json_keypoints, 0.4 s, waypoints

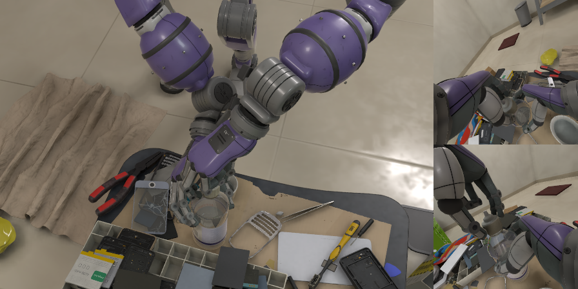R 690 175 344, 58 58 -57, 71 -71 1, 60, tips 15 9 124, 21 84 125, 4 84 125, -12 82 122. L 689 173 426, 0 1 -100, -68 73 1, 42, tips 15 -18 124, 24 -75 126, 6 -75 125, -10 -40 66. Camera 1307 321 1268, -64 -14 -76, -25 97 2
{"right": {"points": [620.6, 105.2, 412.3, 662.1, 202.8, 343.3, 718.8, 146.3, 343.9], "thumb": [15.2, 9.0, 124.2], "index": [21.0, 83.5, 125.2], "middle": [4.0, 84.5, 125.2], "ring": [-12.2, 82.5, 121.5]}, "left": {"points": [688.9, 171.2, 545.9, 667.7, 195.4, 426.2, 710.0, 150.3, 425.6], "thumb": [14.7, -18.5, 124.4], "index": [23.5, -75.3, 125.5], "middle": [5.9, -75.2, 125.2], "ring": [-10.0, -40.2, 65.9]}}

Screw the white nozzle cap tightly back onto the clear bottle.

{"right": {"points": [620.5, 105.3, 412.4, 667.3, 197.5, 343.5, 713.5, 151.5, 344.0], "thumb": [16.3, 41.0, 118.2], "index": [20.1, 65.4, 123.2], "middle": [3.7, 74.6, 123.0], "ring": [-12.6, 77.4, 121.1]}, "left": {"points": [689.3, 171.1, 544.9, 658.5, 172.7, 424.9, 720.3, 170.8, 424.9], "thumb": [15.1, -18.0, 124.4], "index": [23.5, -75.4, 125.5], "middle": [5.9, -75.8, 125.2], "ring": [-10.0, -40.6, 65.8]}}
